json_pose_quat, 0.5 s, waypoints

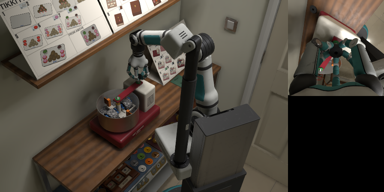R 499 171 1129, 0 0 -100, -100 -6 0, 32, tips 0 -24 145, 24 -8 145, 14 19 145, -14 19 145, -23 -7 145. Base. Camera -832 675 2286, 68 -28 -68, -37 -93 0
{"arm": {"position": [0.499, 0.171, 1.129], "rotation": [0.001, 0.727, -0.687, -0.001], "gripper": 0.032, "thumb": [0.000, -0.024, 0.145], "index": [0.024, -0.008, 0.145], "middle": [0.014, 0.019, 0.145], "ring": [-0.014, 0.019, 0.145], "little": [-0.023, -0.007, 0.145]}, "base": [0.000, 0.000, 0.000]}

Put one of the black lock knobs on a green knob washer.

{"arm": {"position": [0.500, 0.171, 1.122], "rotation": [0.001, 0.728, -0.686, -0.001], "gripper": 0.017, "thumb": [0.000, -0.012, 0.139], "index": [0.006, -0.003, 0.136], "middle": [0.004, 0.006, 0.136], "ring": [-0.002, 0.006, 0.136], "little": [-0.005, -0.004, 0.135]}}
